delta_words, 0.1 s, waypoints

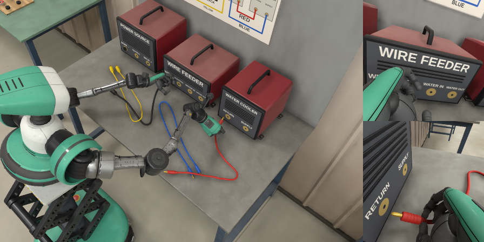R 209 1370 1018, 31 86 41, 67 10 -73, 0, tips 16 35 107, 19 56 108, 7 45 63, -10 43 56, -22 42 51. L -22 1284 1209, 77 57 -28, -44 16 -88, 25, tips 16 -19 107, 17 -74 108, 6 -44 75, -10 -40 66, -22 -39 60. Base. Camera 1398, 1 79 61, 100 -2 0

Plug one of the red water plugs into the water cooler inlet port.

R right 2 up 1 tipnear 2 cw 3 tipleft 1 close 1t502506497i501494497m500500499r500500500l501499501 L right 0 tipaway 0 close 1t500500500i500499500m500500500r500500499l500500500 B500500500
